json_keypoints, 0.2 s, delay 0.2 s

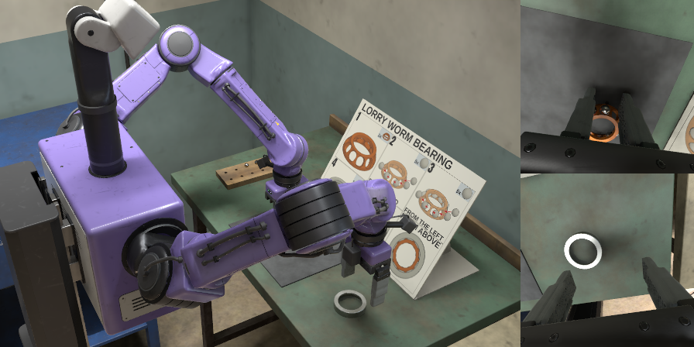R 461 -253 964, 0 0 -100, 1 -100 0, 87. L 489 88 884, 0 0 -100, 100 1 0, 32. Base. Camera -204 -1033 1911, 40 73 -56, 87 -49 -1
{"right": {"points": [461.1, -253.5, 1084.0, 460.5, -199.9, 964.0, 461.7, -306.9, 963.9]}, "left": {"points": [488.9, 87.1, 1003.8, 515.6, 87.7, 883.9, 463.3, 87.4, 883.7]}, "base": [0.0, 0.0, 0.000]}

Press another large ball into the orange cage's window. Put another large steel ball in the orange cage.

{"right": {"points": [465.8, -205.3, 1078.9, 465.2, -151.7, 959.0, 466.5, -258.7, 958.9]}, "left": {"points": [491.9, 113.3, 1032.7, 518.6, 112.4, 912.8, 466.4, 114.9, 912.6]}, "base": [0.1, 0.0, 0.000]}
